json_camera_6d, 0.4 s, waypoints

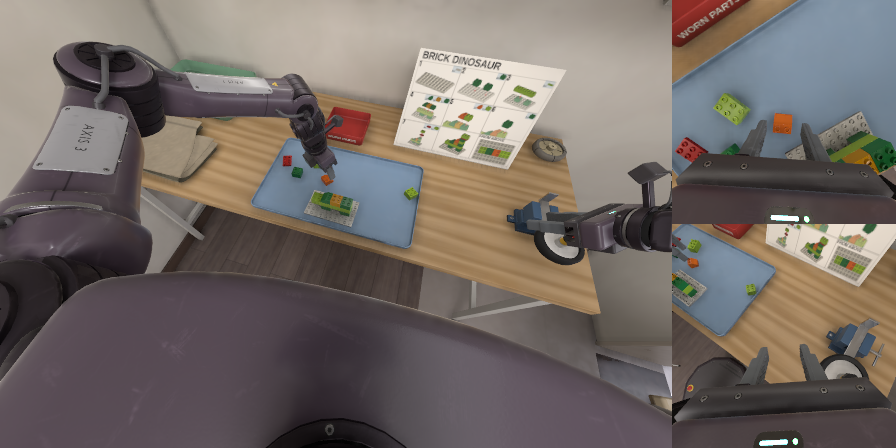R 449 -7 482, -20 -10 98, 94 -31 16, 44. L -31 -177 739, 20 33 92, 59 72 -38, 48. Camera 634, 0 -47 -89
{"right": {"position": [0.449, -0.007, 0.482], "rotation": [-0.288, -0.945, -0.153, 0.937, -0.312, 0.160], "gripper": 0.044}, "left": {"position": [-0.031, -0.177, 0.739], "rotation": [0.786, -0.617, 0.052, 0.587, 0.716, -0.378], "gripper": 0.048}}

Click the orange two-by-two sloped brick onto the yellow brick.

{"right": {"position": [0.448, -0.007, 0.483], "rotation": [-0.289, -0.945, -0.153, 0.936, -0.312, 0.160], "gripper": 0.044}, "left": {"position": [-0.032, -0.160, 0.775], "rotation": [0.804, -0.594, 0.034, 0.558, 0.734, -0.388], "gripper": 0.008}}
